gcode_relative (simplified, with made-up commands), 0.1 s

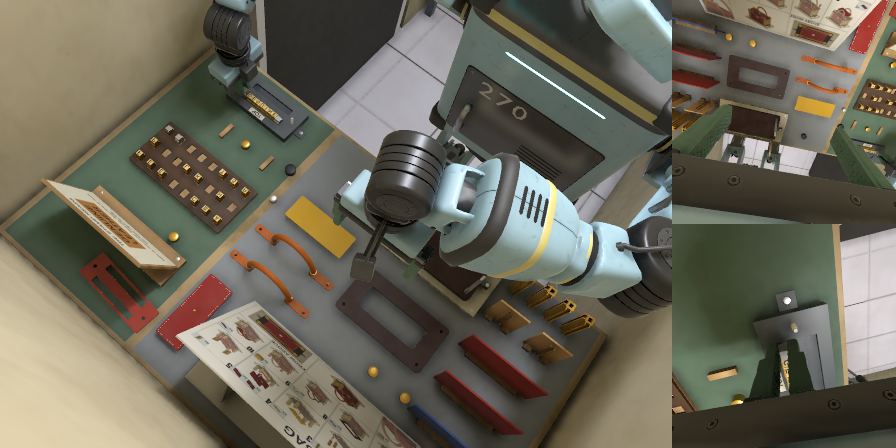R 224 -541 49, -9 1 -100, -100 2 9, 10. L 459 -60 399, 0 0 -100, 0 -100 0, 110. Base. Camera 729 6 1115, -33 -16 -93, -62 78 9

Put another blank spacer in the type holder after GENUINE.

T1 G91 G1 X0.5 Y0.9 Z-1.9 A0.0 B0.0 C0.0 S0.0
